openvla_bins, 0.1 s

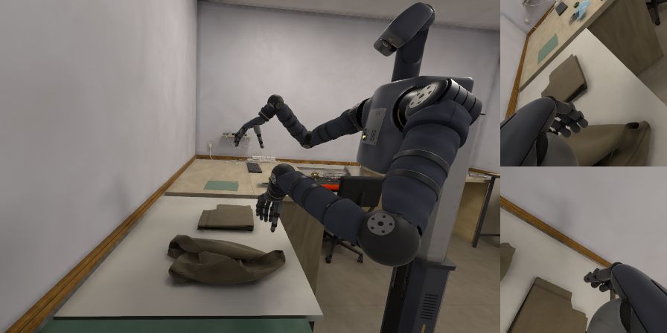R -4 -99 1070, -6 98 20, -99 -8 10, 96, tips 15 -12 123, 21 106 124, 4 106 125, -13 107 122, -28 104 102. L 72 196 805, -14 97 20, 11 21 -97, 57, tips 15 -11 124, 21 -82 125, 4 -82 125, -13 -83 122, -28 -86 109. Base. Camera 532, 6 -98 -20

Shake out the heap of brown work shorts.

128 128 128 128 128 128 255 128 128 128 128 128 128 128 128 128 128 128 128 128 128 128 125 128 128 129 119 126 148 128 128 128 128 128 128 128 128 128 128 128 128 128 128 128 128 128 128
